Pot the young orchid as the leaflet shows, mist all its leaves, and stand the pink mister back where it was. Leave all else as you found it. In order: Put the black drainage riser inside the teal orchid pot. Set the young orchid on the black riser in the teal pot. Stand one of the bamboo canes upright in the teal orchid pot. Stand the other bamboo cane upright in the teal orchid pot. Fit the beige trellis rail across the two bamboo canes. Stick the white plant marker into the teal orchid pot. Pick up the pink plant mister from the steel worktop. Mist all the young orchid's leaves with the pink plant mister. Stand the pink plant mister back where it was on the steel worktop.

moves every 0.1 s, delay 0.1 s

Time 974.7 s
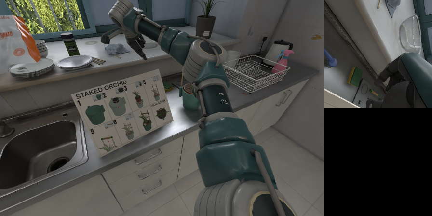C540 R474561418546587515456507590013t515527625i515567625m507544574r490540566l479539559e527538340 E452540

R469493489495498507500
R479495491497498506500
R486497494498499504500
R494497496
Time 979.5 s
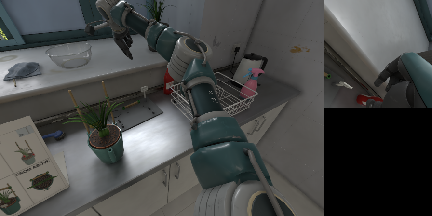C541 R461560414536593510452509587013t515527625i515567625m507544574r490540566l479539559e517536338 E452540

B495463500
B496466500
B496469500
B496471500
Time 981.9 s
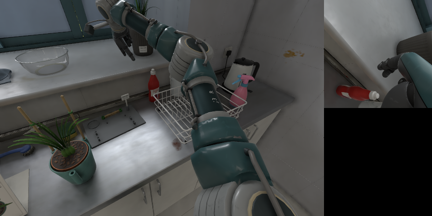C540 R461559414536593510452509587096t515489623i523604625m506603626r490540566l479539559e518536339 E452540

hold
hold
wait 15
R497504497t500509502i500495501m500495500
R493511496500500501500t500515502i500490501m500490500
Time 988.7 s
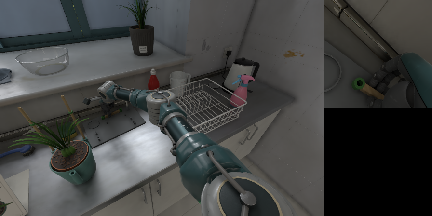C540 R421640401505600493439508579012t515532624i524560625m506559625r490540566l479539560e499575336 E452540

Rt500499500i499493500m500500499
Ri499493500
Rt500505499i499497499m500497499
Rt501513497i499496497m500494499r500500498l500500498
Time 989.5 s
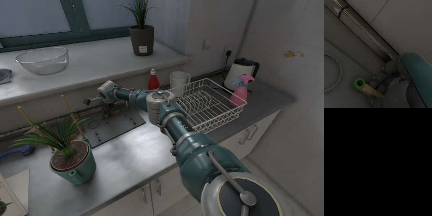C540 R421640401505600493439508579007t515534625i523557625m506556625r490540563l479539557e499575336 E452540

hold
Rr500500497l500500498
Rl500500498
Rr500501497l500500498 E508500
E531500
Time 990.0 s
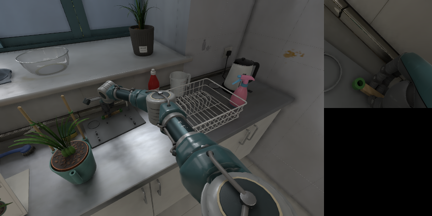C540 R421640401505600493439508579007t515534625i523557626m506556625r490540559l479540553e499575336 E452540

Rm499492497r500501498l500501498 E565500
E598500
E619500
Rt502515495r500501499l500501499 E623500
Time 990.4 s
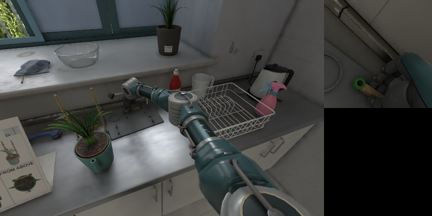C540 R472640416503600492463508593007t515534625i523556626m506556625r490541557l478541551e530575332 E468540

E608500
E577500
Rr499502499
hold
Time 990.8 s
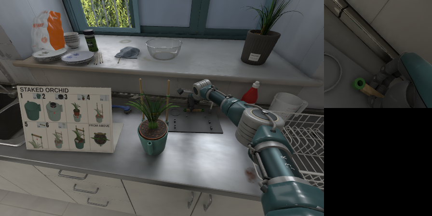C540 R550640411500600492503508600007t515534625i523556626m506556625r490542556l478542551e569575311 E492540

hold
hold
hold
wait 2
R499498498
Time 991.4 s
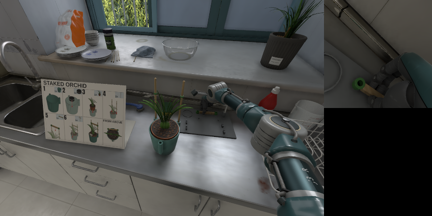C540 R562640407499600492509508599007t515534625i523556626m506556625r490543555l478542551e575575306 E495540

R499495497
R498489497
R495481496
R489473494500500501500
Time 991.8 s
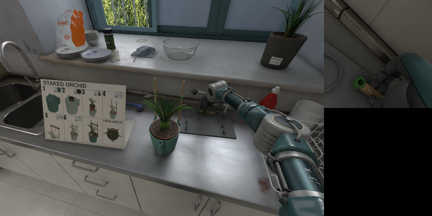C540 R561638407499600492509508599007t515534624i523557626m506556625r490543555l478542551e576574306 E495540

R484468490
R478464486500500501500e512482496
R474460484501500501500
R470458482
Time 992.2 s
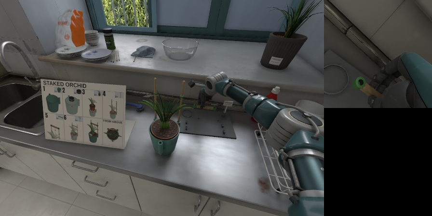C540 R554624403498600492509508599007t515534624i523557626m506556625r490543555l478542551e581568304 E495540

R468458481500499502500t500515495m500491495
R469458480500499502500
R469458480500500502500
R470457481
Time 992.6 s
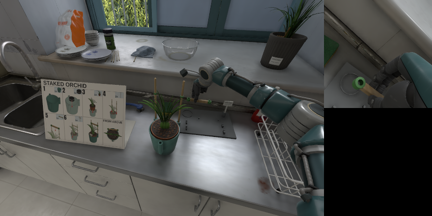C540 R541606395495600493509507599007t515534624i523557626m507555625r490543555l478542551e585561302 E495540

R470456482500501501500i500494498e494479504
R470456484500502500500e491476504
R471455485500502500500
R471456484499502499500
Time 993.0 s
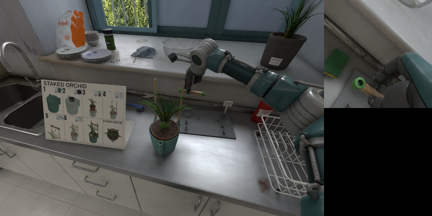C540 R527585388494600494511506599007t515534624i524557626m507556625r490543555l478542551e582550304 E495540

R470455484499503499500
R469458482499503499500
R468459480499503499500
R467463477499503498500e478475504
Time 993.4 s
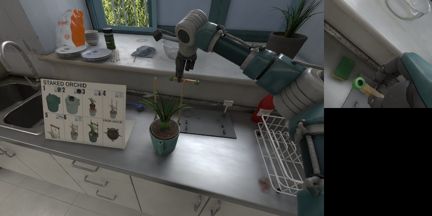C540 R516569381495600493515507599007t515534624i524557626m507556625r490543555l478542551e576543306 E495540

R467467474499503498500
R470474474499503498500
R475481476499503498500
R482489482499502498500
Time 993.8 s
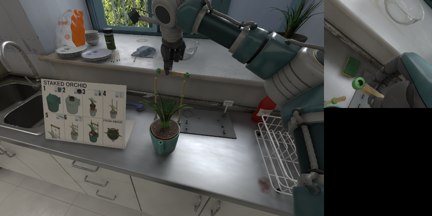C540 R503557371497600492520508598007t515534624i524557626m507556625r490543555l478542551e568533308 E495540

R488494487499502499500
R493497493
hold
R499499498
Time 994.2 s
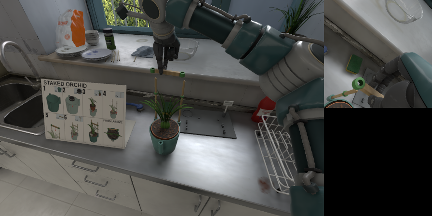C540 R499554367498600492522509597007t515534624i524557626m507556625r490543555l478542551e564531308 E495540

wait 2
R501501498501498499500
R502503497501497499500
R504505496501497499500
R504506496502496499500t501514495i499495498m498490495
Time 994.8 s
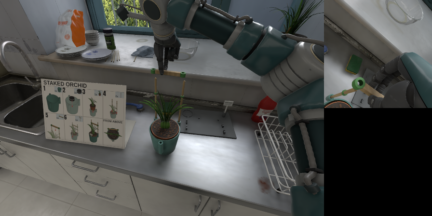C540 R500555367499600492520508598007t515534624i524557626m507556625r490543555l478542551e565531308 E495540

R502505497
R501503498
hold
hold
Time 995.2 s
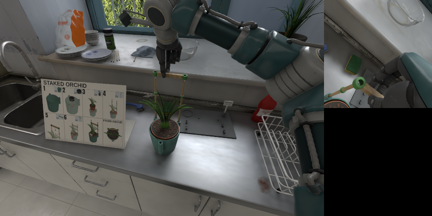C540 R501557366500600494517506598007t515534624i524557626m505555625r490543555l478542551e568533307 E495540

hold
R499500499500499500500
R499501500500498500500
R499502500500497500500
R499503500
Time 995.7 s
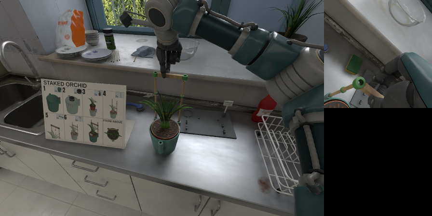C540 R502557366500600494515506599007t515534624i524557626m505555625r490543555l478542551e568533307 E495540

R498504499501499500500
R498505499
R499506499
R500507499
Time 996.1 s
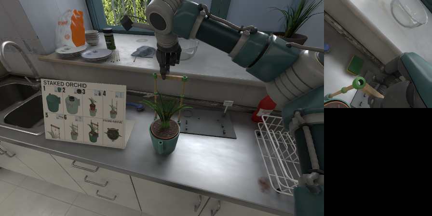C540 R501560366500600494513506599007t515534624i524557626m505555625r490543555l478542551e569535307 E495540

R499510499
R499514498
R499517498e504506500
R499518499
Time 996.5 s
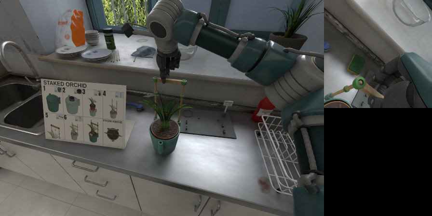C540 R501564366500600494513506599007t515534624i524557626m505555625r490543555l478542551e570537308 E495540

R498518499
R498519499
R499515498
R499511498
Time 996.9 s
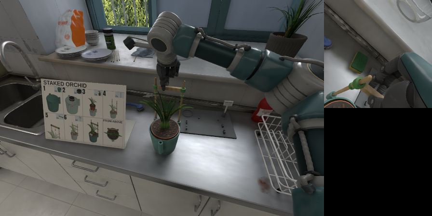C540 R501573366500600494513506599007t515534624i524557626m505555625r490543555l478542551e571541308 E495540

R499507499
R499504499
hold
hold
